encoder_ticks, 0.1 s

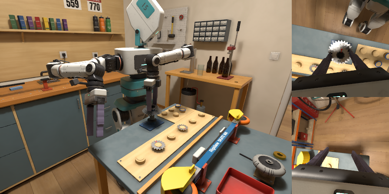R joints 81 84 -76 111 -115 79 -65, 493 -495 132, 44 -25 -86, -90 -12 -42, 96. L joints 103 -10 -96 78 -76 85 -62, 382 -130 115, 1 0 -100, -51 86 -1, 75. Torso joints 361. Base. Camera 1025 -619 481, -77 53 -36, 57 82 0
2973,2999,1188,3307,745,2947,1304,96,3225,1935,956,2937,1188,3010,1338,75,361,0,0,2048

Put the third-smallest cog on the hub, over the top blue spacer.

2973,3000,1188,3307,745,2947,1304,96,3217,1934,949,2939,1181,3002,1339,65,361,0,0,2048
